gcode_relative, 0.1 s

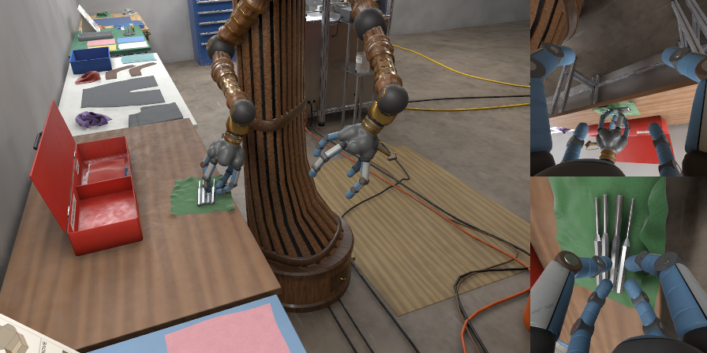R -56 -583 890, -32 -26 -91, 94 -15 -29, 33, tips 0 -26 179, 26 0 179, 0 26 179, -27 0 179. L 331 -480 983, -50 -14 -86, 78 -51 -37, 160, tips 0 89 179, 90 0 179, 0 -90 179, -90 0 179. Base. Camera 654 -1505 1599, -42 75 -51, 88 47 -3

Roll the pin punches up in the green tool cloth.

T1 G91 G1 X-0.6 Y-0.2 Z-3.0 A-0.2 B0.4 C0.1 S33.2
T2 G91 G1 X-0.3 Y-0.1 Z0.1 A0.0 B0.0 C0.0 S159.5
